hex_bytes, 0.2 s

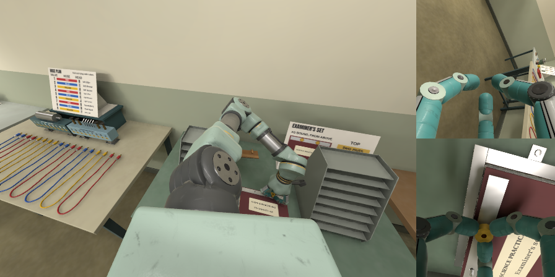R 302 638 306, 0 100 0, -51 0 -86, 15, tips 0 -17 132, 13 6 132, -13 7 131. L -460 564 -339, -94 34 7, -34 -94 2, 17, tips 0 17 147, 14 -9 147, -15 -8 147. Base. Head -86 42. Camera 726, 0 67 74, 100 0 0

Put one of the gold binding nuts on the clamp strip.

7FB8068007FC804D41FFE80080080081B81180D7E380980B800800800800800800E16800800800800800800800800800800800800800800
